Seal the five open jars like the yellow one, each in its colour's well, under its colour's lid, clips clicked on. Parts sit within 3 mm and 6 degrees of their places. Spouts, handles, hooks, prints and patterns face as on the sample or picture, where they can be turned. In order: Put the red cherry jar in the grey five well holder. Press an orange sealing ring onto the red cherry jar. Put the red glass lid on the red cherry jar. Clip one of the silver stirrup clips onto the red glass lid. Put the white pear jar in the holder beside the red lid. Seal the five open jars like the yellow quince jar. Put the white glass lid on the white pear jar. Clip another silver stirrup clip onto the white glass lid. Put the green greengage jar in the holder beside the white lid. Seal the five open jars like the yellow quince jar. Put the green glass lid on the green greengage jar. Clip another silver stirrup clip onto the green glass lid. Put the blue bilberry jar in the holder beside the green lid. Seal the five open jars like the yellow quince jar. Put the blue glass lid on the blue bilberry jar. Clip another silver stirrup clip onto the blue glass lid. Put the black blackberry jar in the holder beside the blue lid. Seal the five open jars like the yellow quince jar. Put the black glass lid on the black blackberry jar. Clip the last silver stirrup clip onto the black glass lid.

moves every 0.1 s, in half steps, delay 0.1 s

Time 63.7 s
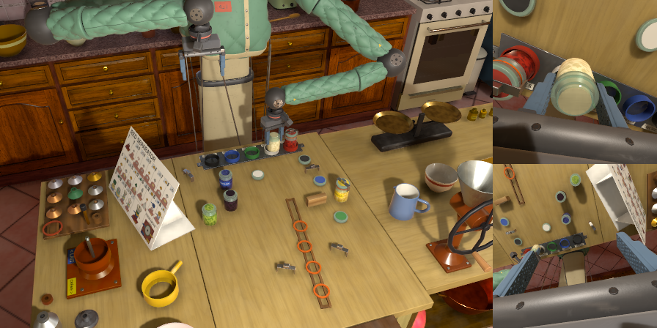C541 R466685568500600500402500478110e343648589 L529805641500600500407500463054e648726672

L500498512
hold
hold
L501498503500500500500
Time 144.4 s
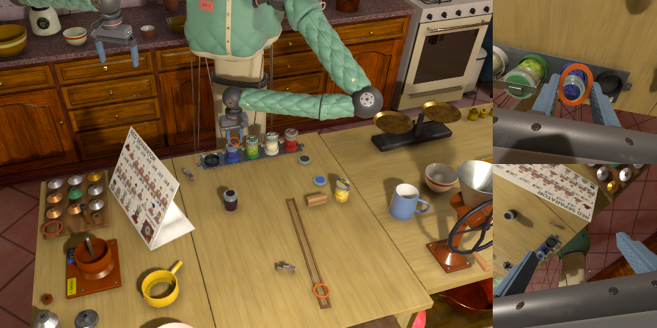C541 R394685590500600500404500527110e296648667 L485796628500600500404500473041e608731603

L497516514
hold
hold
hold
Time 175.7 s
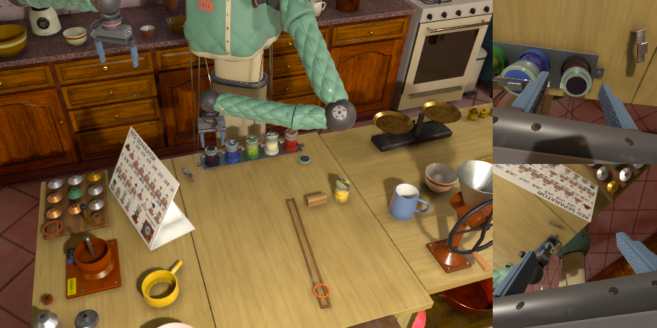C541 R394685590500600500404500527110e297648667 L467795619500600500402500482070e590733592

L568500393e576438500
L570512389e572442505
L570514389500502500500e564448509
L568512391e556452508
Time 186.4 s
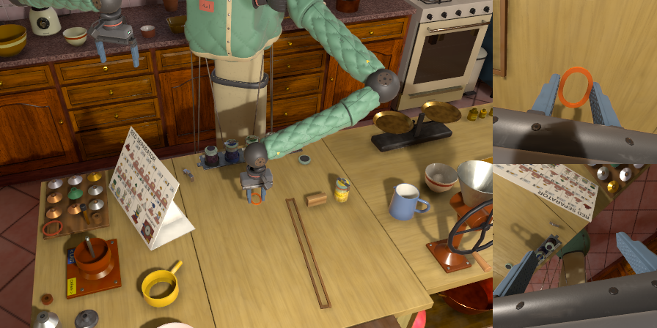C541 R395685590500600500404500527110e296648667 L504804555500600499403500477041e617709595

L434480609502498500500e467530490
L431480613e461534487
L436480610500498500500e457538487
L431478613500498502500e451542486
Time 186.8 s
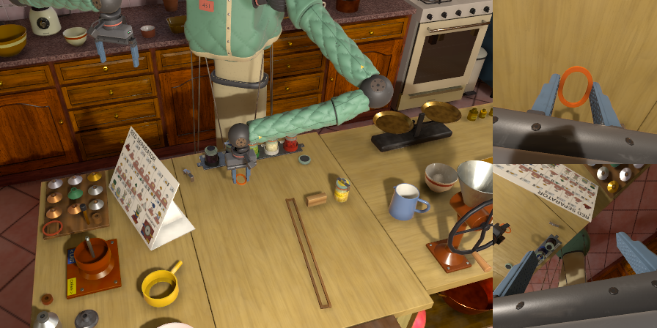C541 R394685590500600500404500527110e296648667 L491801578500600500403500476041e611716594

L432478611500496500500e443546486
L436480610e437546485
L433480615502498500500e429550487
L436482610e427552489
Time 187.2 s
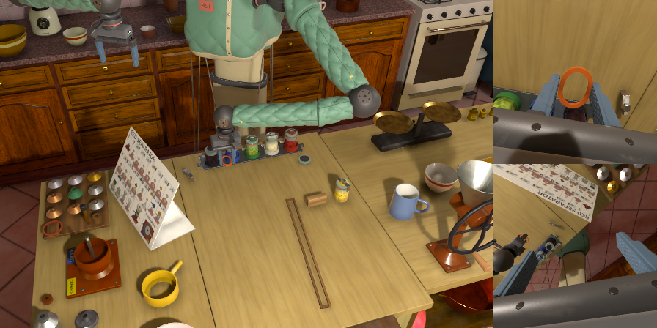C541 R394685590500600500404500527110e296648667 L477796601500600499403500474041e599725592

L438490602500498500500e424554492
L449502586500498500500e432550499
L467516560e454538505
L486524531e477524506
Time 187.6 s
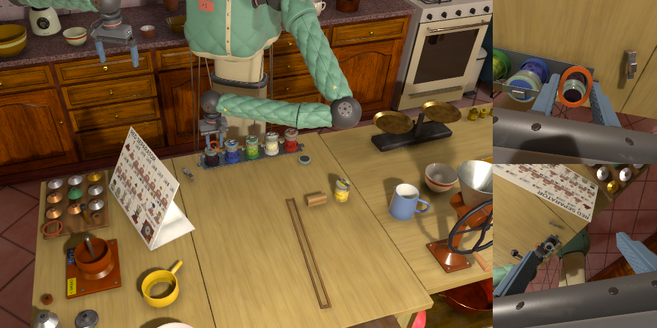C541 R394685590500600500404500527110e296648667 L464796621500600500404500472041e586736592

L497518514e490510503
hold
hold
hold
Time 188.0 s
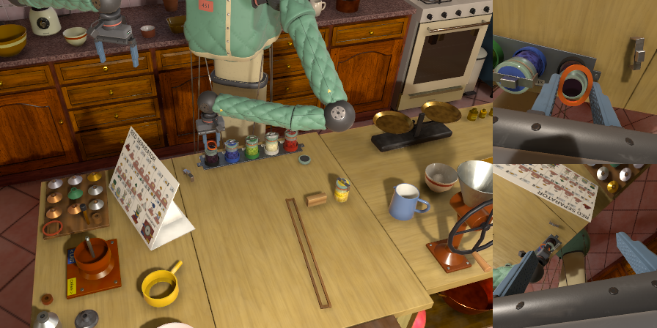C541 R394685590500600500404500527110e297648667 L463799623500600500404500472041e584737592

L497506518
L492516533
L492526531
L497530518
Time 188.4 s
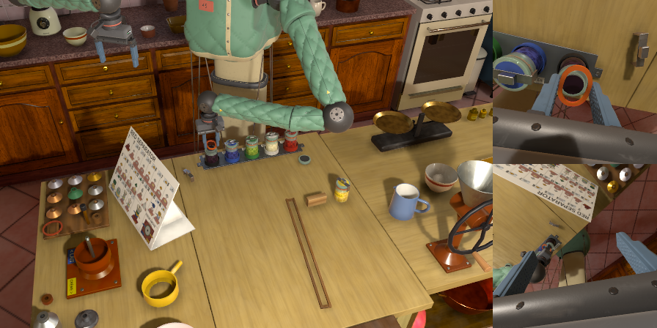C541 R394685590500600500404500527110e296648667 L462801627500600500404500473041e582741594

L501522508
L502508504500500500520
hold
L502498500
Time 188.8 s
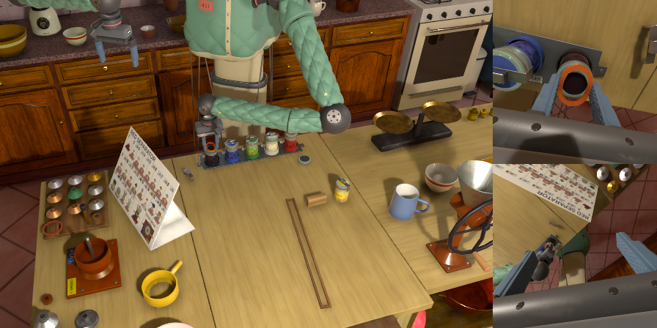C541 R394685590500600500404500527110e297648667 L461805629500600500404500472051e582742595

hold
hold
hold
L504480502
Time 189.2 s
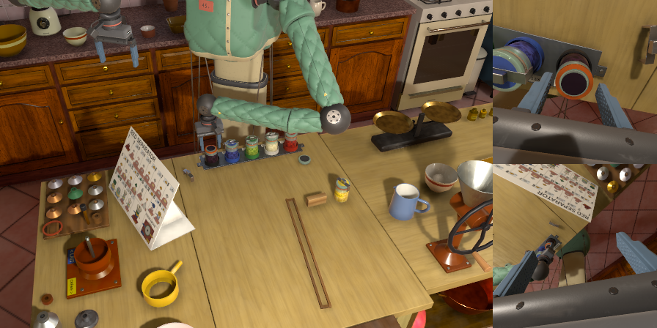C541 R394685590500600500404500527110e296648667 L461805628500600500404500472061e582742595

L510462503500498502500e505484488
L534446503500490502500e531472492
L564446503500480500509
L598462505500472500500
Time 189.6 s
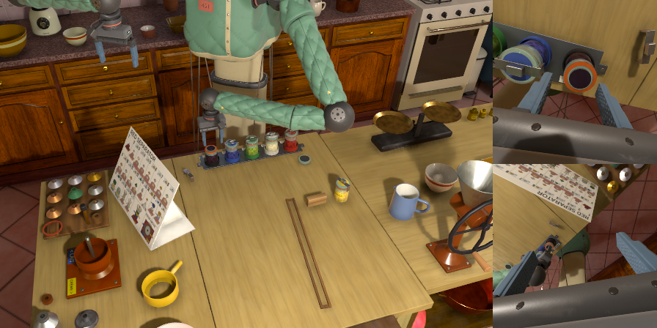C541 R394685590500600500404500527110e297648667 L468796628500600500406500465064e589738595

L620486507500466500500e625460547
L630496506500462500500e632448558
L632498506500460500500e634436564
L628500507500462500500e627428568
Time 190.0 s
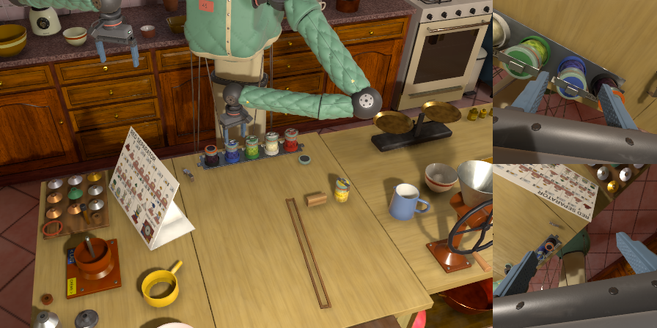C541 R395684590500600500404500527110e296648667 L493794630500600500419500442070e617728607

L632498506500462500500e627414576
L628498505500462500500e617406577
L628498505500460498500e609398576
L630498508500460498500e599388575
